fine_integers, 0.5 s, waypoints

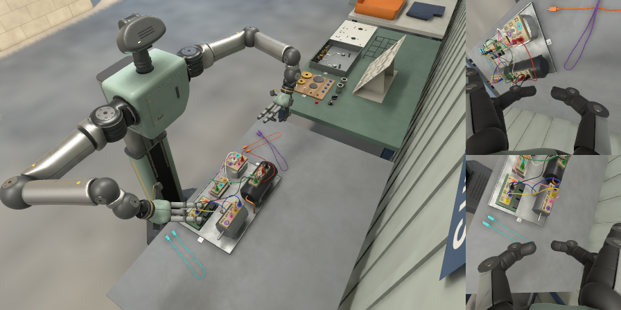R 431 -320 325, 24 52 -82, 81 36 47, 22, tips 0 -20 129, 23 103 129, 0 19 131, -23 102 129. L 465 357 260, -1 -48 -88, 44 79 -43, 21, tips 0 21 129, 23 -101 131, 0 -18 131, -23 -101 130. Base. Camera 905 -640 1247, -38 54 -75, 84 55 -4
43125,-32048,32493,-14769,-25430,-9256,2159,0,-2021,12909,2303,10282,12903,0,1908,13095,-2303,10232,12949,46487,35718,25972,6688,28744,-7309,2121,0,2065,12911,2303,-10113,13055,0,-1826,13051,-2303,-10146,13025,0,0,0

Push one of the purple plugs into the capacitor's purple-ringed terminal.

43124,-32055,32490,-14770,-25429,-9247,2170,0,-2029,12903,2303,10285,12916,0,1917,13088,-2303,10253,12947,43159,37879,21720,14962,24909,-8699,2101,0,2029,12891,2303,-10363,12811,0,-1797,13057,-2303,-10362,12811,1,2,1
